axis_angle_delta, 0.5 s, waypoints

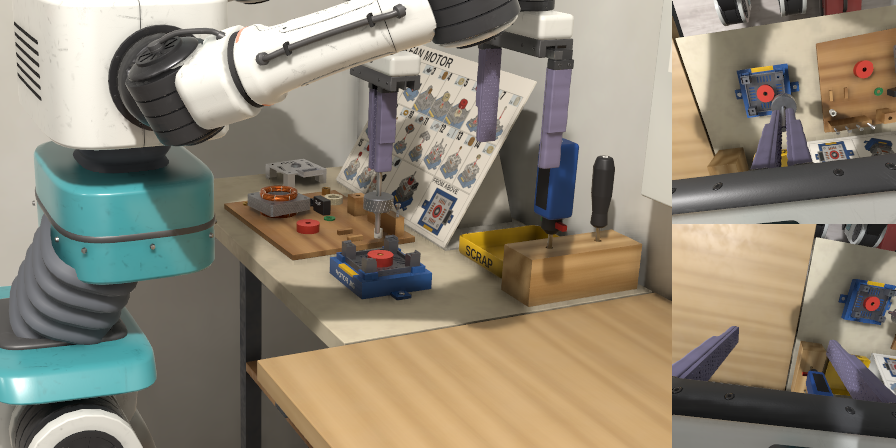R 481 -225 257, 0 0 -100, 0 100 0, 128. L 433 46 170, 0 1 -100, -1 100 1, 7. Base. Camera -267 -1302 575, 40 86 -31, 91 -42 2

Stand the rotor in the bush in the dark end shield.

right position: 0.0 0.0 0.0
left position: -1.4 -3.9 -0.6; rotation: -0.97 -0.22 -0.09 0.4; gripper: 0.0
base: 0.0 0.0 0.0
